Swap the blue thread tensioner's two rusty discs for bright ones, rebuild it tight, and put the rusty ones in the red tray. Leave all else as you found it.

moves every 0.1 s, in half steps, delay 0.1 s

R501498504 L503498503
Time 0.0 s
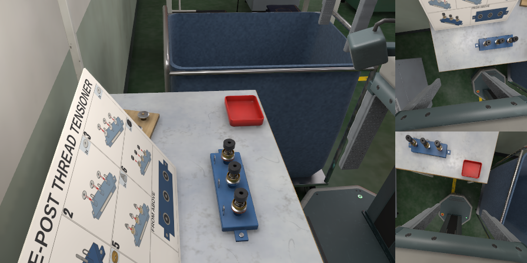C541 R584581423500600500490500599128e559507504 L559582308500600500490500599128e636500273

B504503500
B513512500
R499500498 B525523500
B535531500
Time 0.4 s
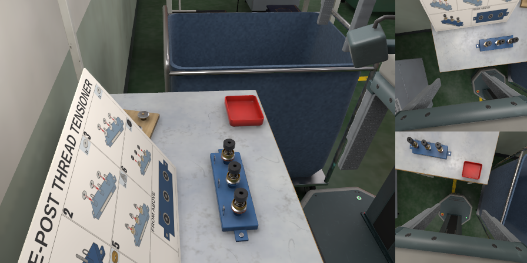C541 R582580421500600500490500599128e557507502 L557581306500600500490500599128e634500271

L494506490 B540535500
B538535500
B532529500
B521519500
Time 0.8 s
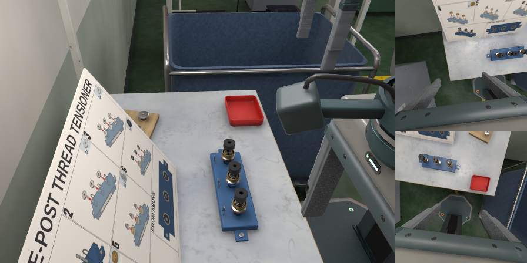C541 R565581403501600501490499599128e543507486 L540583287501600501490499599128e619500256

hold
hold
hold
hold
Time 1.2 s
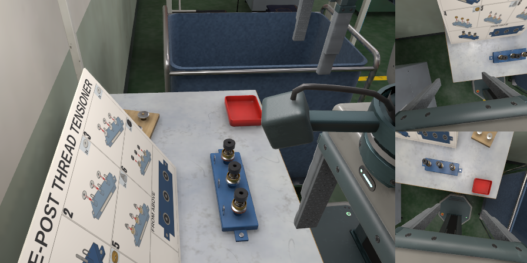C541 R564580401500600500490500599128e538507481 L539582285500600500490500599128e615499250

hold
hold
hold
hold
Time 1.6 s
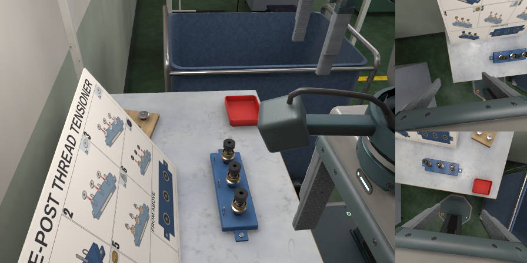C541 R563581400500600501490500599128e538507481 L538583284500600500490500599128e615500250

hold
hold
hold
R500500500500502500460
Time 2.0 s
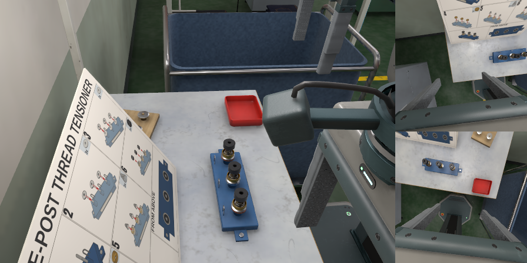C541 R563581400500600500490500599128e538507481 L538582285500600500490500599128e615500250

R492502497500516500460
R484506491500536500460
R467512483500566500460
R455518475500592500461e504484483
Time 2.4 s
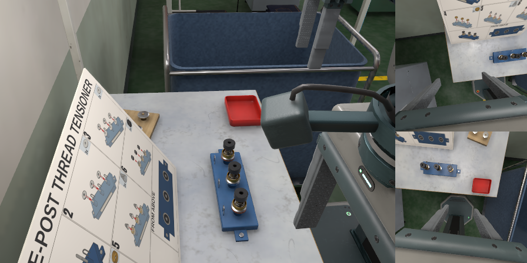C541 R561581399500600500501500600062e538507480 L538582285500600500490500599128e615500250

R442522467500614500500e506478478
R436526463501628502500e508474471
R433528462499634503500e506478465
R431530463499636503500e505480464
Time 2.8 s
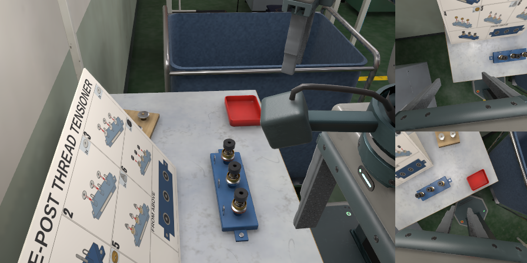C541 R552585394501600501559499581038e539504477 L538582285500600500490500599128e615500250

R431530463499636503500e505482459
R433532462499636503500e503484454
R433534462499636503500e503484449
R436536463499636503500e504486445
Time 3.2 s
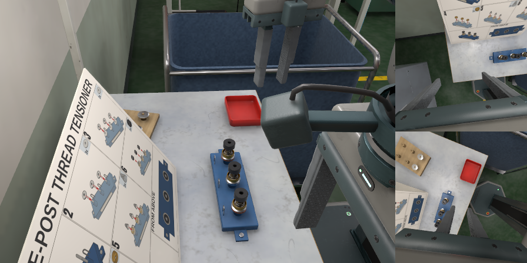C541 R541590388501600501598499519038e540500470 L538582285500600500490500599128e615500250

R437540465499636503500e503488443
R439542466499636503500e503492438
R440546468499636503500e502494435
R444552468499636503500e501498433
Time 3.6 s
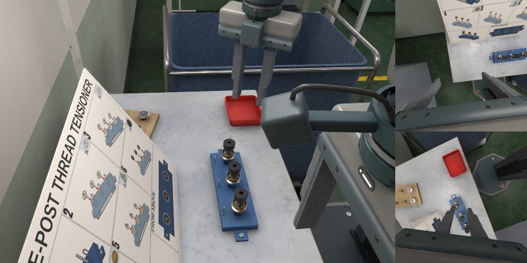C541 R531597382501600500585500447038e540498461 L538582285500600500490500599128e615500250

R450558471498634501500e502500430
R455560475498630501500
R467560483501618502500
R477554490501602502500
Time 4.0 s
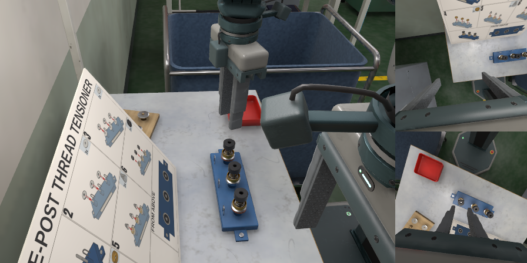C541 R522607377501600500527500404038e541498451 L538582285500600500490500599128e615500250

R488546496501574502500
R496536500499548503500
R501522502498526501500
hold
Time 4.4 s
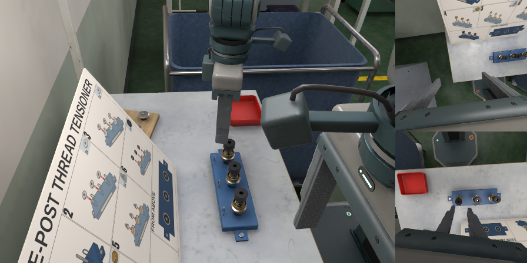C541 R520614376500600500486500401038e541498443 L538582285500600500490500599128e615500250

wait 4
R501498502
hold
hold
hold
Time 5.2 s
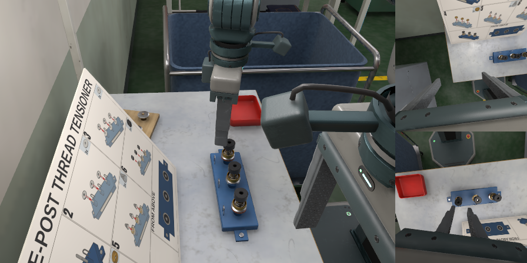C541 R520615376500600500483500401038e541498443 L538582285500600500490500599128e615500250

hold
R503496503
hold
hold
R503498503
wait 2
R509504507
R519510510
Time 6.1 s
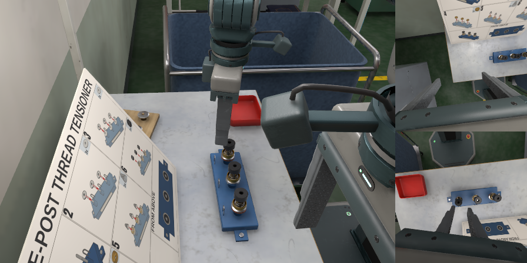C541 R520615376500600500483500401038e541498443 L538582285500600500490500599128e615500250

R527524515e493512503
R528534517e483524507
R522546513e477534503
R514550507e478536494
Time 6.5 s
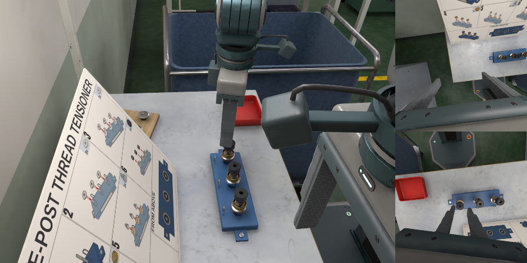C541 R523618377500600500483500401038e541499444 L538582285500600500490500599128e615500250

R506538504e485528489
Re490518491
hold
hold
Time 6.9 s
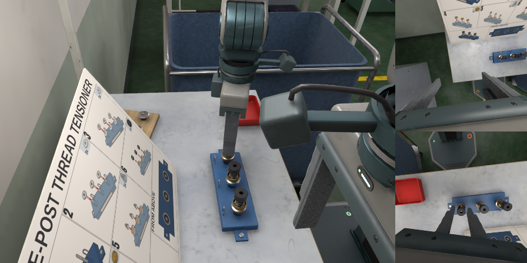C541 R525625378500600500483500401038e538503443 L538582285500600500490500599128e615500250

hold
hold
R503498501500500500462
hold
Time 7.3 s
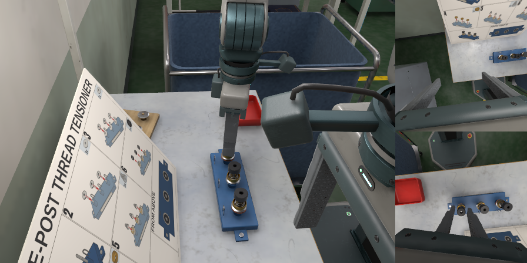C541 R525625378500600500483500401038e538503443 L538582285500600500490500599128e615499250

hold
R503498503
R503498503500476500500
R503498503500434500500
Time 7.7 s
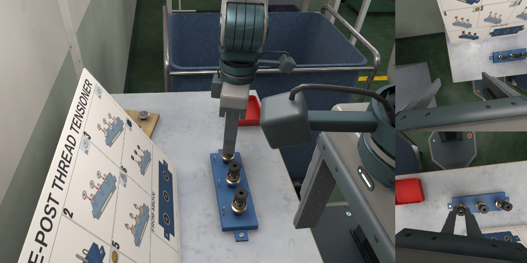C541 R525625378500600500483500401024e538503443 L538582285500600500490500599128e615499250

R503498503500394500500
R503498503500368500500
R503498503500358500500
R503498503500354500500e473552530
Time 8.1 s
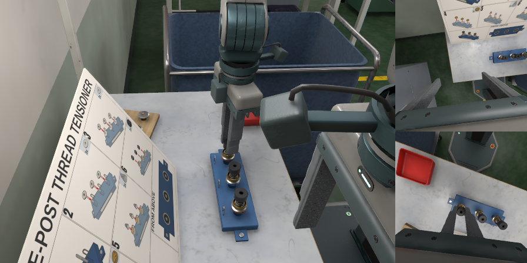C541 R525625378500600500537500407024e535507447 L538582285500600500490500599128e615499250

R503498501500354500500
R503498501500354500500
R503498501499356498500e479546523
R503498501499356498500
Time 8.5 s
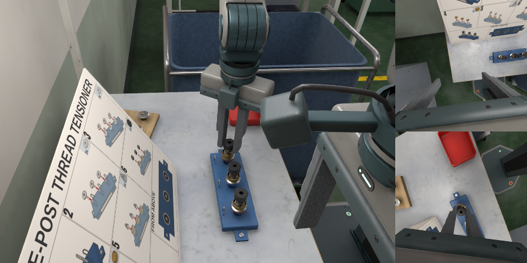C541 R524625378500600500592500462024e531515452 L538582285500600500490500599128e615500250

R503498501499354498500
R503498503499354498500e484542519
R503498503499354498500
R505498502499356498500
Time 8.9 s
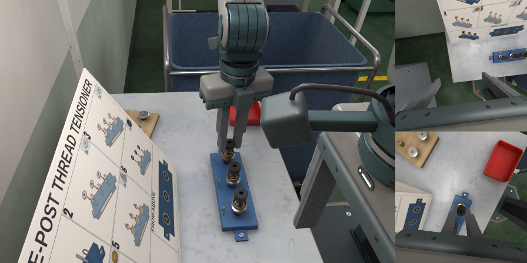C541 R524625378500600500592500540024e529521455 L538582285500600500490500599128e615500250

R505498502499356498500e489536515
R505498502499356498500
R505498502500354500500
R505498502500354500500e491532510 L503496503
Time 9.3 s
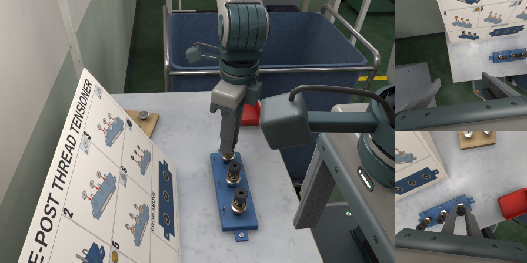C541 R524625378500600500536500593024e527526458 L538582285500600500490500599128e615500250

R505498502500354500500
R505498502502356499500
R505498502502356499500e493528505
R506498504502356499500
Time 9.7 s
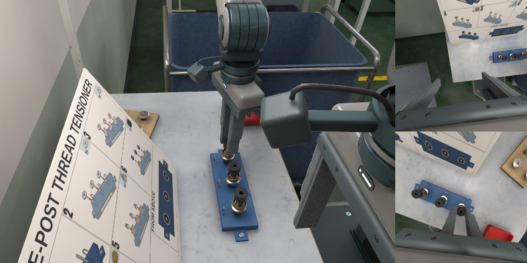C541 R524625378500600500458500591024e526531459 L538582285500600500490500599128e615500250

R504498505502378499500
R504498505500422500500
R504498505500462500500
hold
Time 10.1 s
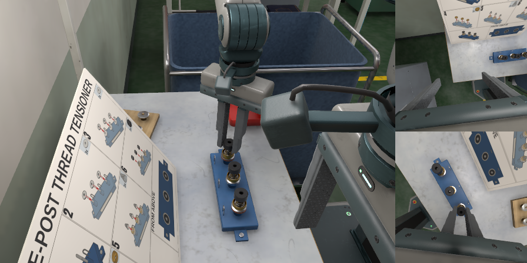C541 R524625378500600500413500550024e525534460 L538582285500600500490500599128e615500250

hold
hold
R501498504
hold
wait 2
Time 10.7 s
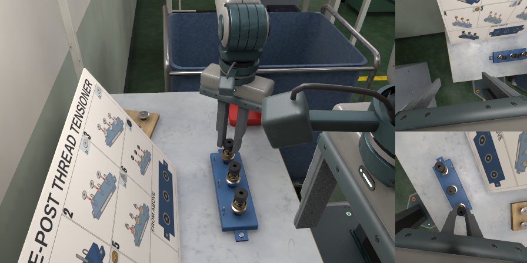C541 R524625378500600500412500547024e525535461 L538582285500600500490500599128e615500250

R501498502500500500500
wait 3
R501498504500508500511
R503498503500546500500
R504498505502588499500
R505498502502624499500e504482488
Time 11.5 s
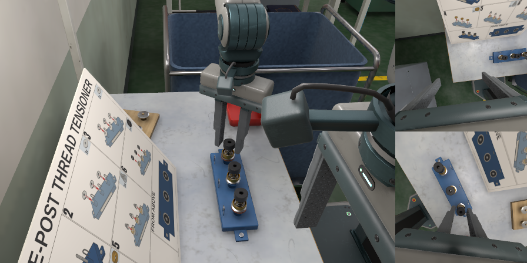C541 R524625378500600500414500552035e525535461 L538582285500600500490500599128e615500250

R503498503500640500500
R501498502500648500500
R501498504500650500500e506476493
R501498504500652500500
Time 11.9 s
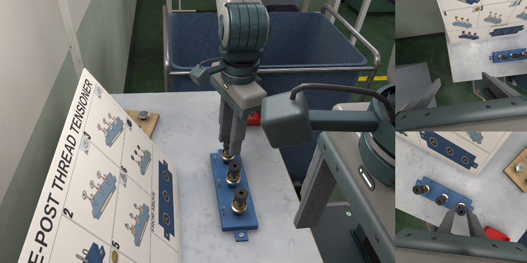C541 R525625378500600500469500595035e526532459 L538582285500600500490500599128e615500250

R501496502500652500500
R503498501500650500500e508472488
R503498501500650500500
R503498501500650500500
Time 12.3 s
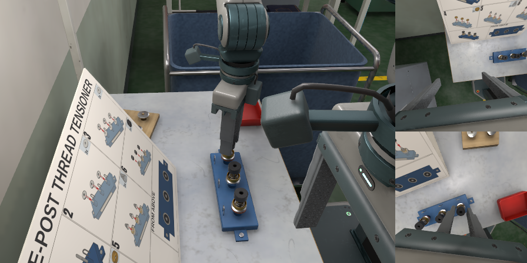C541 R525625378500600500550499587035e527527458 L538582285500600500490500599128e615500250

R503498501500652500500e510468483
R501498504500652500500
R501498502501652502500
R501498504501652502500e514462481
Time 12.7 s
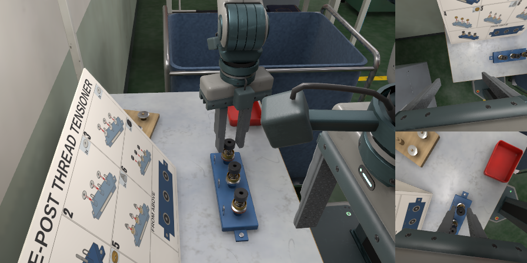C541 R525625378501600500598499522035e529522455 L538582285500600500490500599128e615500250

R503498501501650502500
R503498501498650501500
R503498503498650501500e520458475
R501498504500652500500
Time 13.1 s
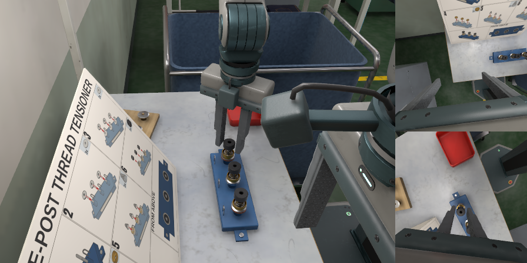C541 R525625378500600500582500442035e531516452 L538582285500600500490500599128e615500250

R501498502500652500500
R501496502500652500500
R501496502500650500500e531452458
R501498504500650500500
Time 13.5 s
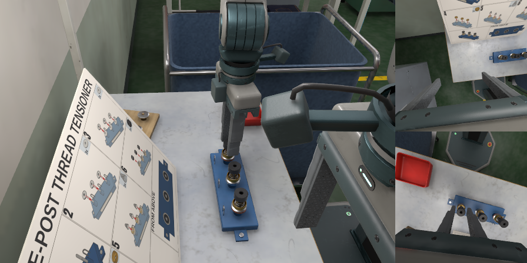C541 R525625378500600500512500401035e535508448 L538582285500600500490500599128e615500250

R503498501500650500500
R501498502501652502500
R501498502500646500500
R501498502500610500500
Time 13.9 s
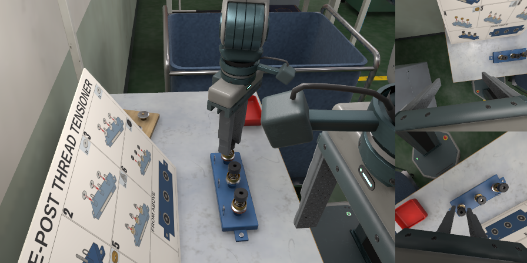C541 R525625378500600500435500424035e541500440 L538582285500600500490500599128e615500250

R501498502500564500500
hold
R501498504
hold
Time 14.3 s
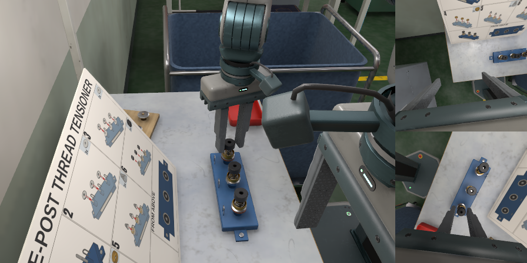C541 R525625378500600500407500463035e545496434 L538582285500600500490500599128e615500250

hold
R503498503500454500465
R503498501500406500500e454550553
R503500503500370500500
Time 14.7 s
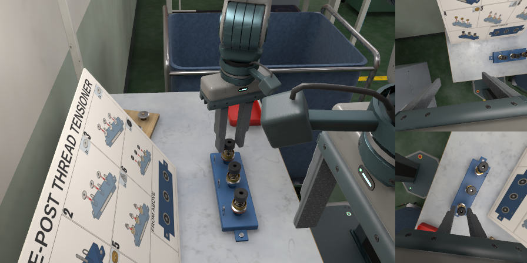C541 R524624378500600500408500460025e544496435 L538582285500600500490500599128e615500250

R503498503500354500500
R503498503500350500500
R503498503499348498500
R503498503499348498500
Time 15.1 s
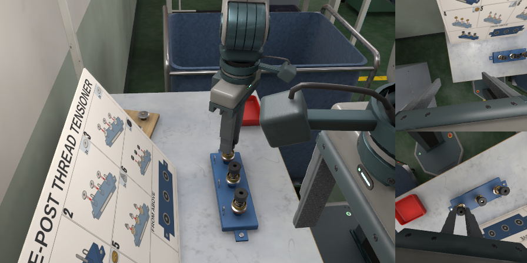C541 R524624378499600500460500409024e537504444 L538582285500600500490500599128e615500250

R503498503499348498500
R503498503499348498500
R503498503500348500500e476552527
R503498503500348500500
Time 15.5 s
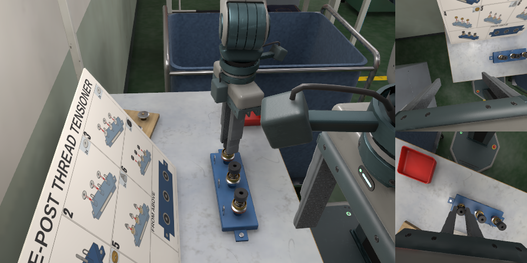C541 R524624378500600500541500409024e532513451 L538582285500600500490500599128e615500250

R503498503500348500500
R503498503499350498500e483544517
R503498503499350498500
R503498503500348500500
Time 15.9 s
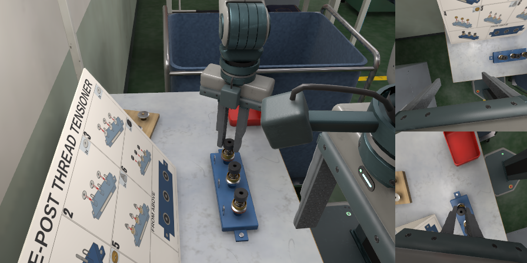C541 R524624378500600500595500469024e529520455 L538582285500600500490500599128e615500250

R503498503500348500500
R503498503500348500500e488536509
R503498503502350499500
R503498503502350499500
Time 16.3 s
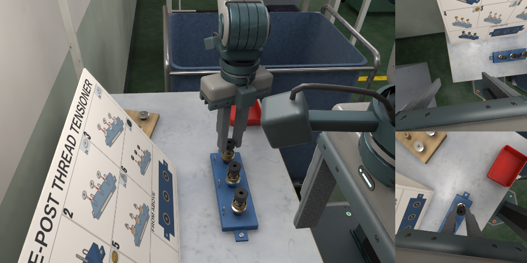C541 R524624378500600500587500550024e527526458 L538582285500600500490500599128e615500250

R503498503502348499500e491532506
R503498503500348500500
R503498503500348500500
R503498503500350500500e493528505
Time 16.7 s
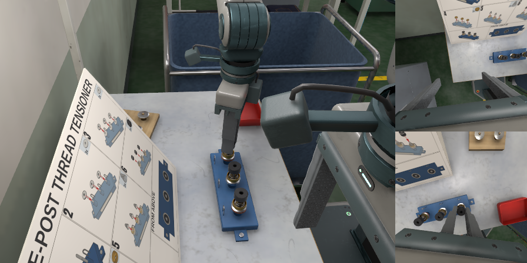C541 R524624378500600500521500598024e526530459 L538582285500600500490500599128e615500250

R503498503502350499500
R503498503502348499500
R503498503500356500500e496522500
R503498503500394500500
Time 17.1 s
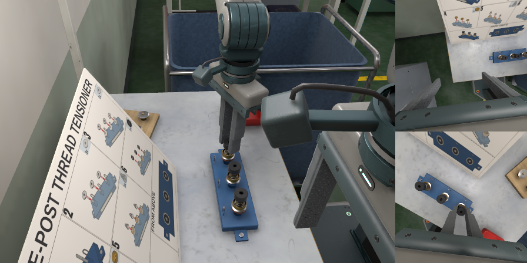C541 R524624378500600500442500582024e525535461 L538582285500600500490500599128e615500250

hold
hold
hold
hold
